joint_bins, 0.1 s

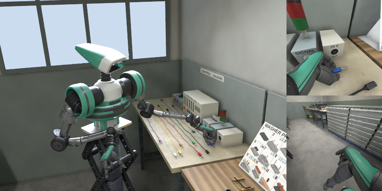R joints -29 18 -36 140 -56 -100 129, 277 -196 91, 60 0 -80, -1 -100 -1, 72, tips 15 -12 123, 15 106 124, 6 43 74, -10 40 66, -22 39 60. L joints -13 30 23 92 34 -40 50, 451 517 15, 49 -33 -81, -55 -83 0, 13, tips 15 -27 125, 15 -66 125, 6 -44 74, -10 -40 66, -22 -39 60. Torso joints 362. Base. Camera 1170 -859 850, -67 68 -30, 72 69 -5

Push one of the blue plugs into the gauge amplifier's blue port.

128 128 128 128 128 128 128 190 128 128 128 128 128 128 128 128 128 128 128 128 128 128 128 128 128 128 128 128 128 128 13 128 128 128 128 128 128 128 128 128 128 128 128 128 128 128 128 128 128 128
